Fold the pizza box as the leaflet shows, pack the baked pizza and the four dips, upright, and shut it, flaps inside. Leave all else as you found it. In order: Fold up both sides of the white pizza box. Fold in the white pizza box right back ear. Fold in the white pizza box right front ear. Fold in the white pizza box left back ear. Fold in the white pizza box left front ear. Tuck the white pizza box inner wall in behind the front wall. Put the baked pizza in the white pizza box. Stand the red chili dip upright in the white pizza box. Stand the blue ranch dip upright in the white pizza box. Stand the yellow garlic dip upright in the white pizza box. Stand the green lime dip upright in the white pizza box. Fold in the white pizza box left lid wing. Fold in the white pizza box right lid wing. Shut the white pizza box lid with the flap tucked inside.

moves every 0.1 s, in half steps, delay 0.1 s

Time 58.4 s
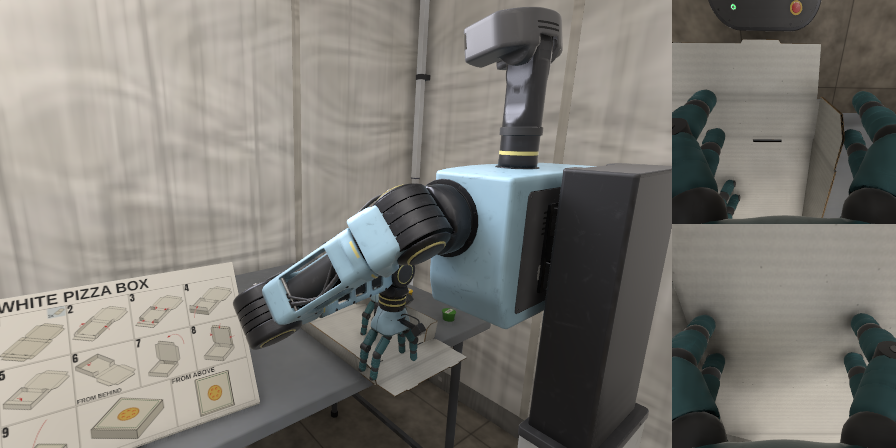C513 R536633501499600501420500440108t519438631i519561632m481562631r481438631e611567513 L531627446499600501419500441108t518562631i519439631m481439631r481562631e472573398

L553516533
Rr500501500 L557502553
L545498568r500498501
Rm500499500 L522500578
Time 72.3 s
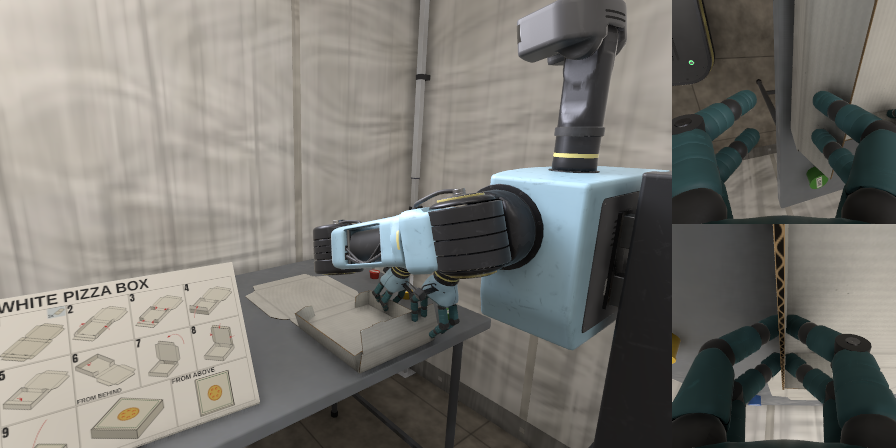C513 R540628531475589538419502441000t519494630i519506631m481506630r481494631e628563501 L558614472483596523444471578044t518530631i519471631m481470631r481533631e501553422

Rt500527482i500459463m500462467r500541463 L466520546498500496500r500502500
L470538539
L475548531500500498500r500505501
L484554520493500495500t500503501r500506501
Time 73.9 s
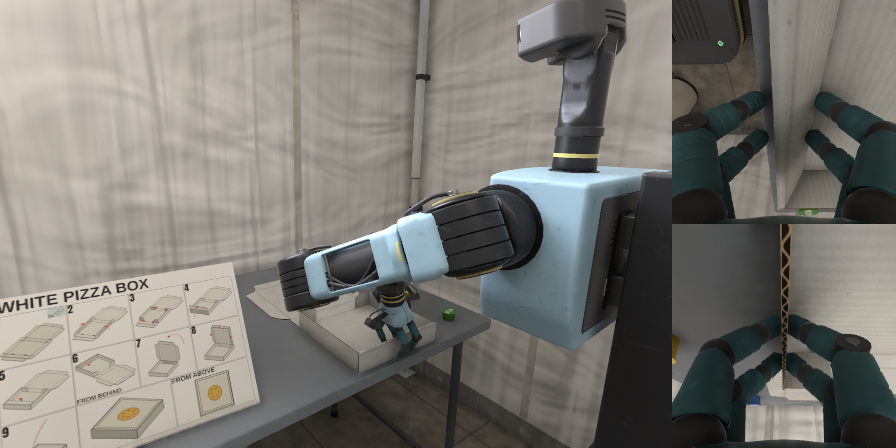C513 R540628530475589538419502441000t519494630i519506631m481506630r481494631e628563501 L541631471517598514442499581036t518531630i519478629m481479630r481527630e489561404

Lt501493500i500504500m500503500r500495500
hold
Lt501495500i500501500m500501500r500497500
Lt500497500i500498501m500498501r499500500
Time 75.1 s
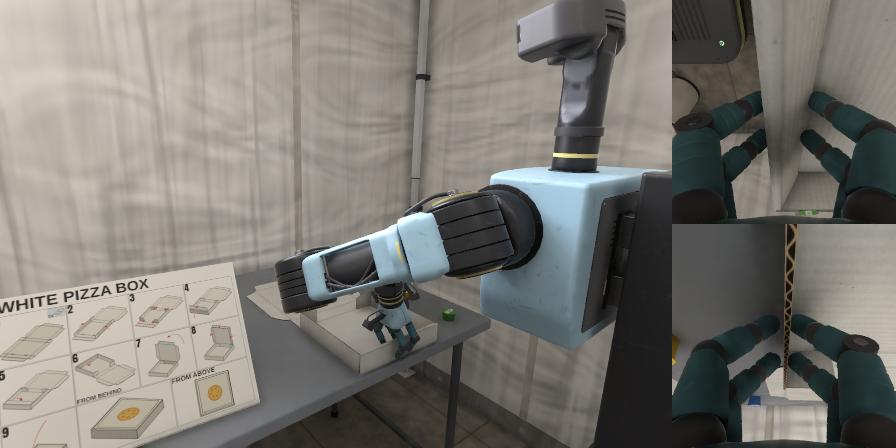C513 R540629531475589538419502441012t519486630i519514631m481513631r481487631e628563501 L540631471518597513442500581029t518526630i519482630m481481630r481523630e488561402

Ri500507500m500508500r500493500 Lt500493499i500507498m500507498r500493499
Ri500501500m500502500 Lt500492499i500509498m500509498r500492499
Li500509497m500509497r500491498
Lt500492498i500510497m500510497r500491497
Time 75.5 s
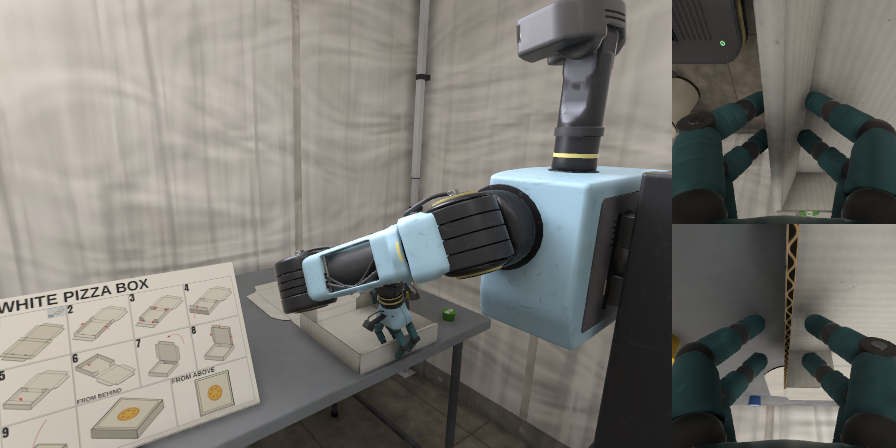C513 R540629531475589538419502441030t519478631i519524631m481524631r481477631e628563501 L540631470518597513442500581023t518523630i519484629m481484629r481519630e488561402

Li500510496m500510496r500490496
Lt500492498i500511496m500511496r500489496
Lt500491497i500512495m500513495r500488495
R507478489 Lt500490497i500513495m500514495r500487495
R516448476 Li500514494m500515494r500486495
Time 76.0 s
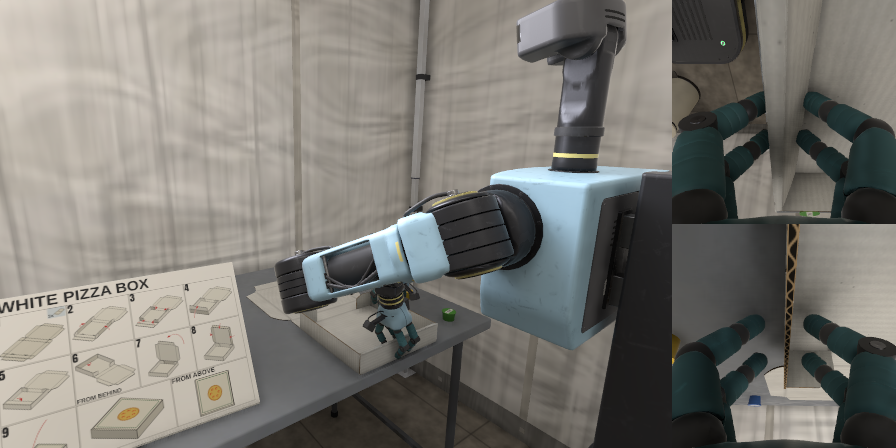C513 R540629531475589538419502441029t519478631i519523631m481524631r481477631e628563501 L540631470518597513442500581021t518522630i519485629m481485629r481518629e488561402

R526428457496500496500 Lt500489496i500515493m500515493r500485494
R534428438489500493500 Lt500488496i500516493m500516493r500483493
R540442416481500486500e519476512 Li500517493m500517493r500482493
R546460395470500481500 Lt501487496i500518492m500518492r500481492
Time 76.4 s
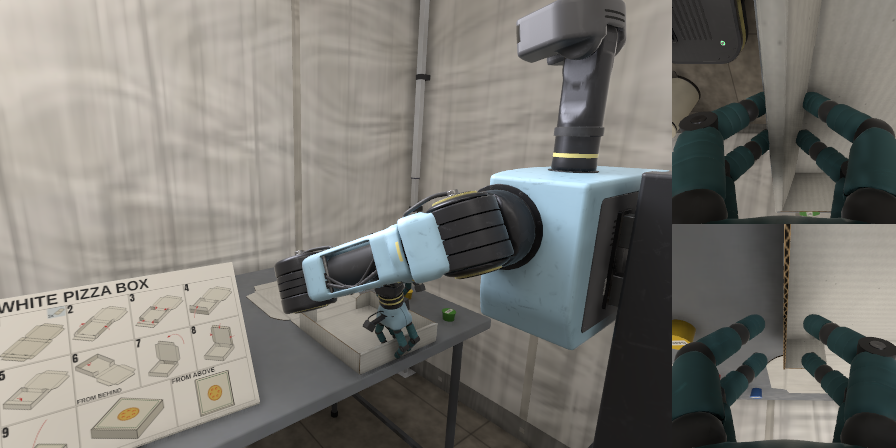C513 R543620525476590536419502441029t519478631i519523631m481524631r481477631e632561502 L540631470518597513442500581019t518521630i519486629m481486629r481518629e488561402

R551474380463500475500 Lt501486495i500519491m500519491r500480491
R554482372459500472500 Lt500485495i500520490m500520490r500479491
R554486372459500472500 Lt500485494i500521489m500522489r500478490
R552490374461500472500 Lt500484494i500522489r500477489
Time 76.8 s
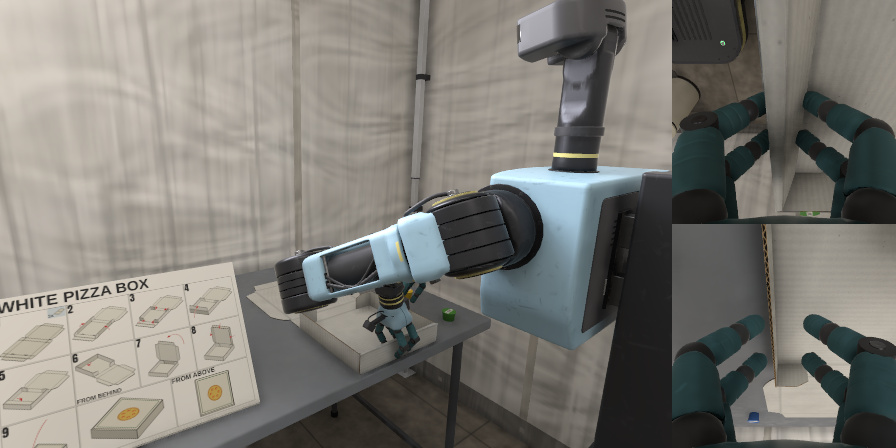C513 R551614507486597520419500441029t519478631i519523631m481523631r481477631e635559503 L540631470518597513442500581019t519521630i519486629m481486629r481517629e488561402

R545504381470500477500 Lt500483494i500523488m500524488r500476489
R537522388480500484500 Li500524487m500525487r500475488
R525528411 Lt500482493i500525486m500526486r500474487
hold
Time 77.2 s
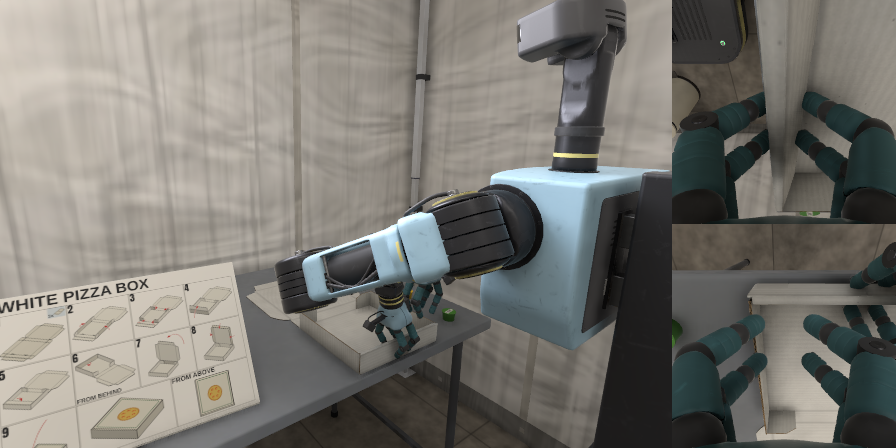C513 R559614487499600503419500441029t519478631i519523631m481523631r481477631e634561502 L540631470518597513442500581018t518520629i519486629m481486629r481517629e488561402

R508508475
R503502492498500500500
hold
hold
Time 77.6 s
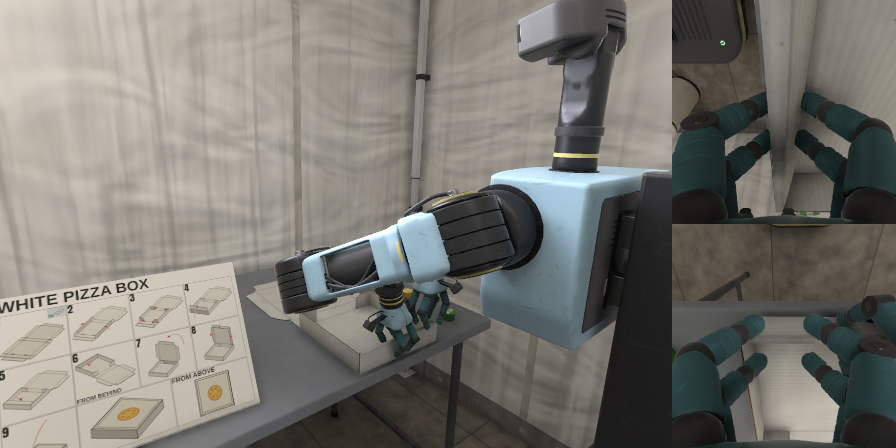C513 R561617481500600501419501441029t519478631i519523631m481523631r481477631e634563501 L540631470518597513442500581015t518519629i519488628m481487629r481516629e488561402

hold
hold
Lt500484492i500525484m500526483r500472483
Lt500485492i500525484m500526482r500470480
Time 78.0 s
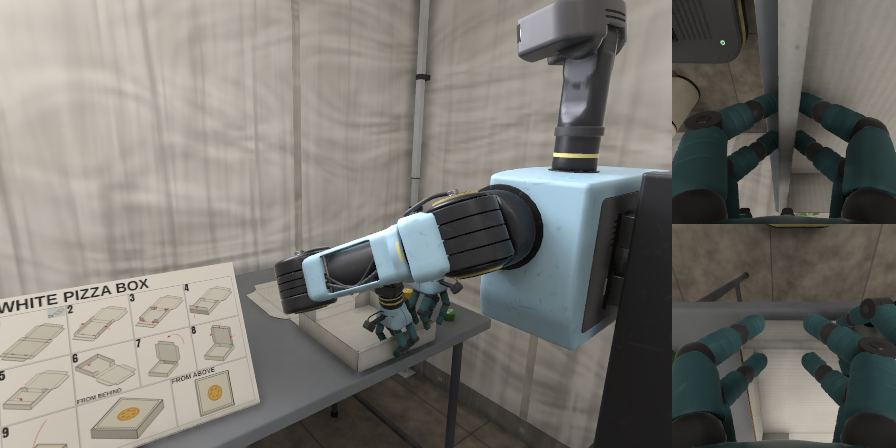C513 R561617481500600500419500441029t519478631i519523631m481523631r481477631e634564501 L540631470518597513441500581003t518513627i519493626m481493626r481512628e488561402

Lt500484492i500525483r500469479
Lt500483491i500526482m500527480r500468478
Li500527481m500528480r500467477
Lt500482490i500528480m500529478r500467476
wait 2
R498510498
R494520499
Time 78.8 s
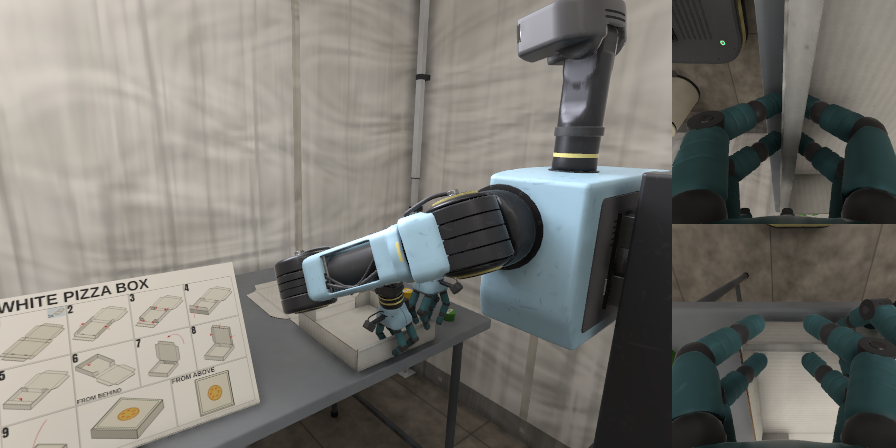C513 R561617481500600500419500441029t519478631i519523631m481523631r481477631e634564501 L540631470518597513441500581003t518513627i519494626m481493626r481512627e488561402

R494526499
R496524498 L500502498
R500522498
R502524498
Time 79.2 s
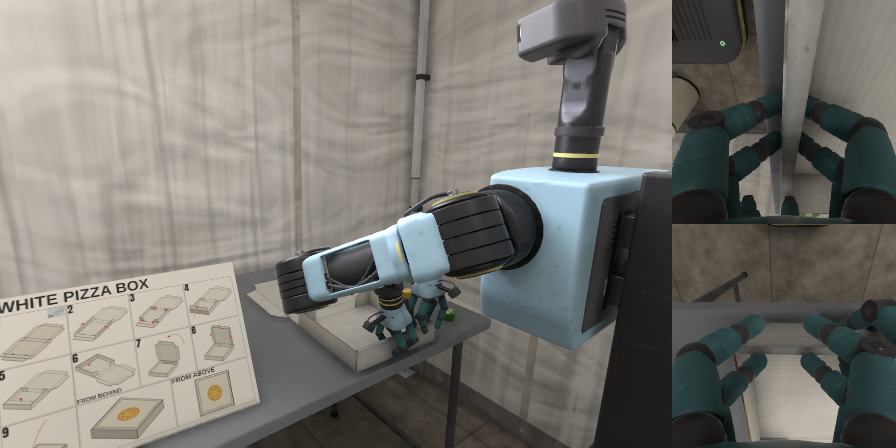C513 R559620480500600500419500441029t519478631i519523631m481523630r481477631e633565500 L540632470518598513441500581003t518513627i519494626m481493626r481512627e488561402

R502524498498500500500m500501501 L502498500
Li500527481m500528479r500466475
Rm500501502r500500502 L502496500
hold
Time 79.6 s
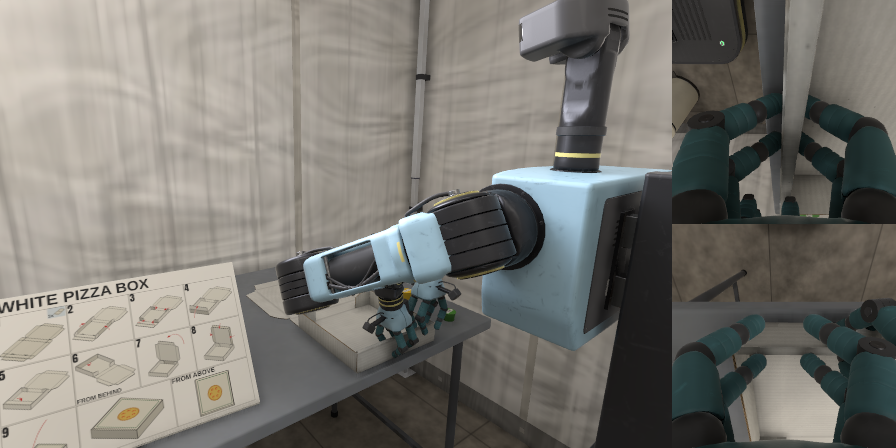C513 R559620480499600501419500441029t519478631i519523631m481522630r481476630e633565500 L540632470518597513441500581003t518513627i519494626m481493626r481512628e488561402

hold
Rm500502502 Lt500491496i500515492m500516491r500481490
Rm500502503r500501503 Lt501500500i500501500m500501500r500501500
Rm500503503 Lt500502500i500498500m500498500r500502500
Rr500502503 Lt500503500i500496500m500496500r500503500
Lt500507501i500488502m500488502r500506501
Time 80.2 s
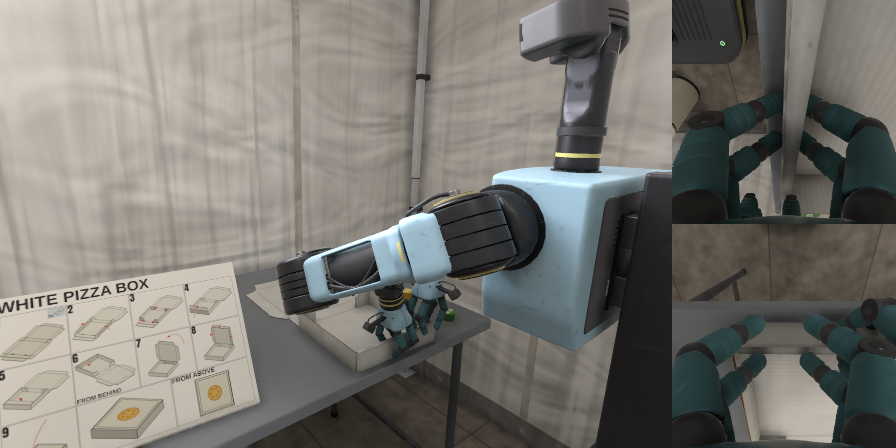C513 R559620480499600502419500441029t519478631i519523631m481522631r481476631e633565500 L540632470518597513441500581006t519515628i519493627m481492627r481515628e488561402

Lt500510502i500484503m500485503r500510502
Rm500503501 Lt500511503i500486504m500486504r500510503
Rm500503501 Lt500505502i500490503r500506502
Lr500503501
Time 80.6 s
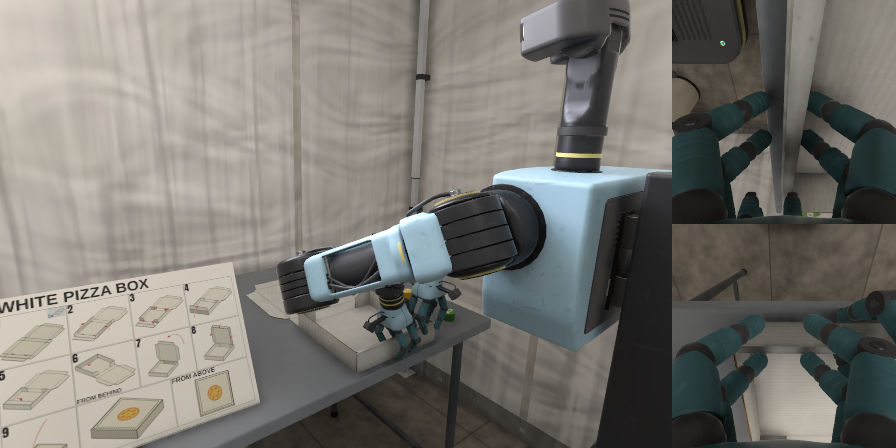C513 R559620481499600502419500441029t519478631i519523631m481523632r481477631e633565500 L541632470518597513442500581029t519524630i519480629m481480629r481523630e488561402

Rm500503501 Lm500497501
R504512500 Lt500501501
R508496503r500500501 Li500499500
R513476505m500503501
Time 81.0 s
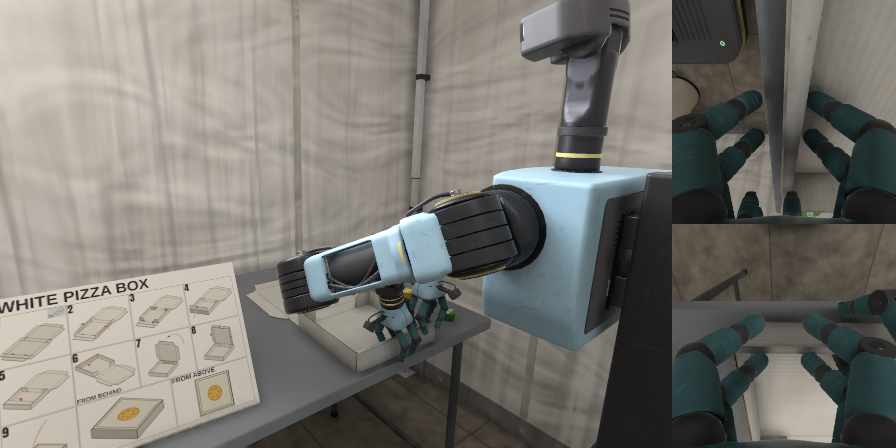C513 R560620481499600502419500441029t519478631i519523631m481523632r481478632e633565500 L540632470518598513442500581034t519525631i519475631m481475631r481526631e488561402

R513458507r500498501e511476513 Lt500502501
R513454505m500499499r500498500
R508468503m500498499r500499499 Lt500504501
Lt500504501
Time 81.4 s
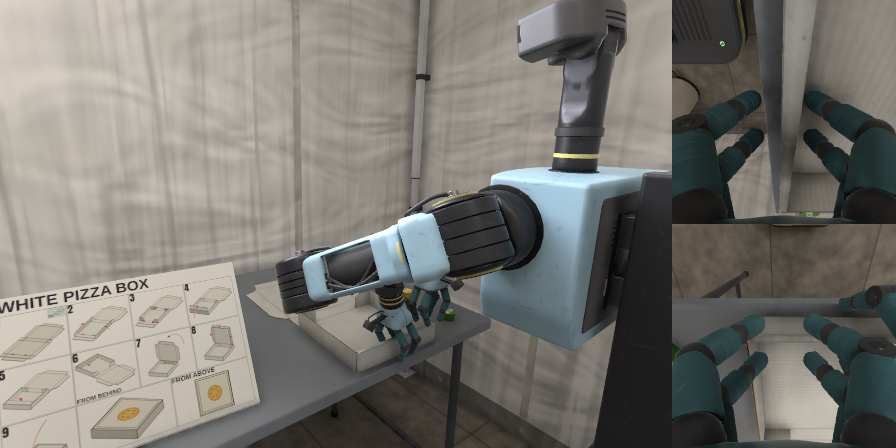C513 R561615482499600500419499441029t519478631i519523631m481525632r481477632e635562502 L540632470518598513441500581034t518524631i519474631m481474631r481526631e488561402

hold
Lt500504501
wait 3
Lt500504501
R502500500
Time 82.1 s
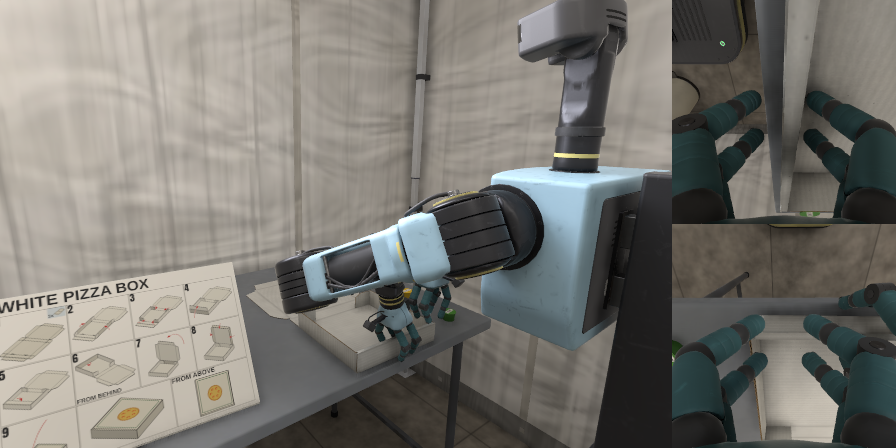C513 R562614482500600500419499441029t519478631i519523631m481524631r481477631e635561502 L540631470518598513441500581035t518526631i519474631m481474631r481526631e488561402

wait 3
R513488509 L496476496
R524474516 L489450491
R534464523 L487426489t500500499e475462486
R538460522 L485418487t500498499
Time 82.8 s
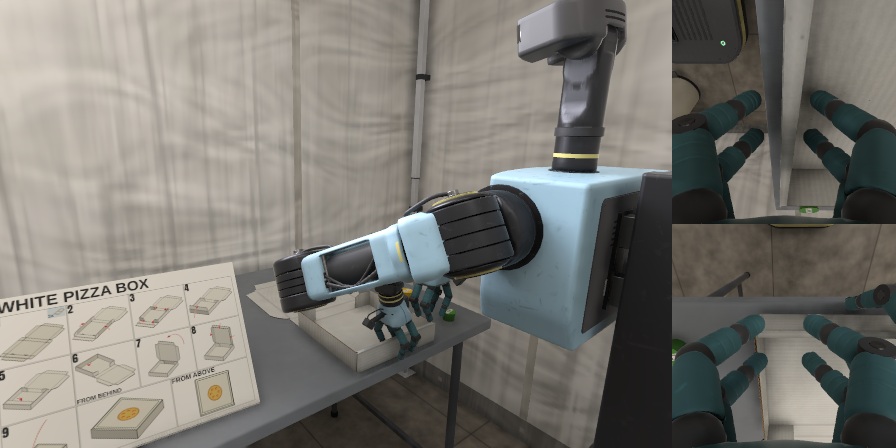C513 R563612483499600500419499441029t519478631i519523631m481524631r481477631e637560503 L540629470518597513441500581038t518529632i519474631m481474631r481526631e487560401

R539460524 L486416485t500497499
R535462525 L487420487
R524472518 L489442491
hold
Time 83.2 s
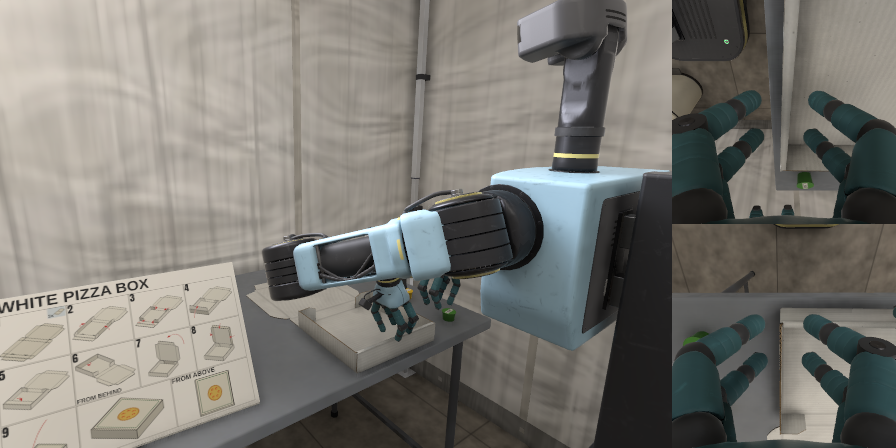C513 R569606488499600500419499441029t519478631i519523631m481524631r481477631e644557504 L537615468518597514441499581036t518526631i519474631m481474631r481526631e483553399

R506494501
hold
R502500498
hold
